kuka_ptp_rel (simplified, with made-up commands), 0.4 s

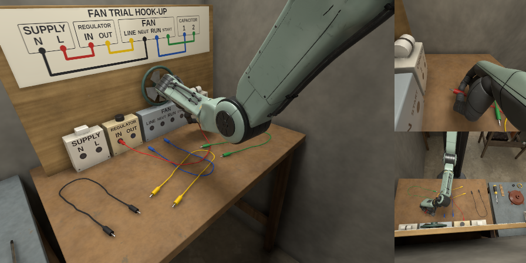R joints -3 26 69 -42 -91 121, 693 -126 47, 38 -14 -91, -38 -92 -2, 0, tips 22 41 128, 25 66 131, 8 54 76, -13 52 67. Torso joints 694. Base. Camera -18 317 465, 75 -46 -48, -54 -84 -4

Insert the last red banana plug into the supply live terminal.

PTP_REL {A1 -9.11, A2 -3.35, A3 7.12, A4 0.86, A5 -4.25, A6 -0.10}
SET_thumb({thumb_x 0.1, thumb_y 1.0, thumb_z -0.9})
